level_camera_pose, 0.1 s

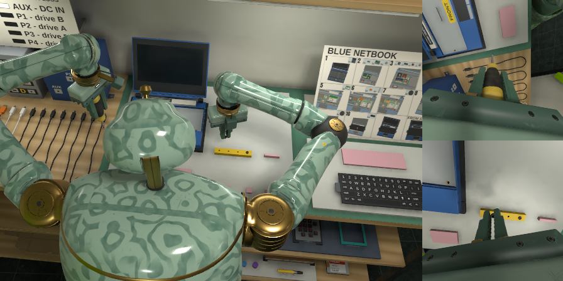R 74 925 717, 0 100 0, 96 0 27, 8. L -288 789 689, 0 100 1, -50 1 -87, 29. Base. Camera 1842, 3 80 60, 100 -3 0
R518731429500600500596500527008 L428697422500600501450501413029 B500500500

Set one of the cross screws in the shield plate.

R505731438499600500600501506000 L428697422500600501450501413000
